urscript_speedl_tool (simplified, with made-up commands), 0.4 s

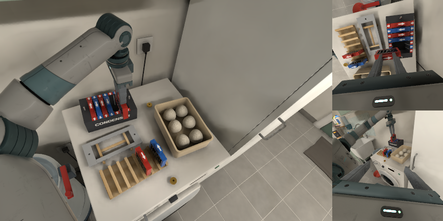R 570 359 143, -88 43 20, 36 34 87, 128. L -102 494 422, -1 100 4, -46 -4 89, 35. Base. Camera 701, 11 79 60, 99 -14 0

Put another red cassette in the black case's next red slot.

right: speedl(in_tool([0.000, 0.000, 0.000, 0.00, 0.00, 0.00]), a=5)
right: rq_move(0)
left: speedl(in_tool([0.025, 0.132, 0.024, -0.02, 0.00, 0.07]), a=5)
left: rq_move(207)
set_base([0.000, 0.000, 0.000])
